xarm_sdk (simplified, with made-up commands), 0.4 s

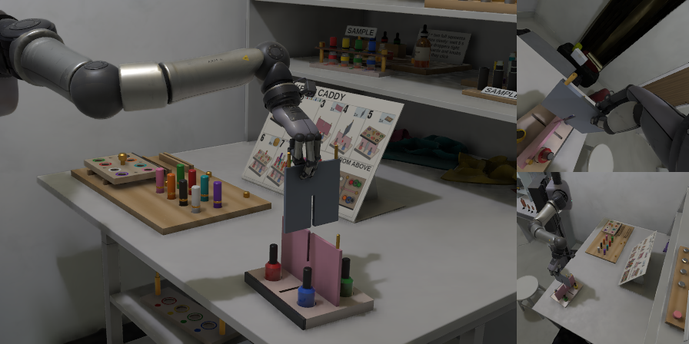R 144 -699 996, -1 -3 -100, -54 -84 3, 1, tips 12 30 104, 21 43 105, 5 45 105, -9 36 47. Base. Camera -838 -1145 1327, 84 46 -30, 48 -88 2
arm.set_servo_cartesian([143.6, -699.2, 996.2, 178.2, -0.4, -32.4])
arm.set_gripper_position(7)
arm.move_thumb(12.1, 30.4, 104.3)
arm.move_index(21.5, 42.5, 105.0)
arm.move_middle(5.0, 44.8, 104.6)
arm.move_ring(-9.0, 35.8, 46.8)
base.move(0.0, 0.0, 0.0)

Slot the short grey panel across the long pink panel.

arm.set_servo_cartesian([143.2, -698.9, 984.2, 179.5, -1.5, -34.1])
arm.set_gripper_position(0)
arm.move_thumb(15.2, 50.8, 96.0)
arm.move_index(17.3, 32.5, 100.4)
arm.move_middle(4.5, 37.6, 100.6)
arm.move_ring(-9.1, 35.8, 46.6)
base.move(0.0, -0.1, 0.0)
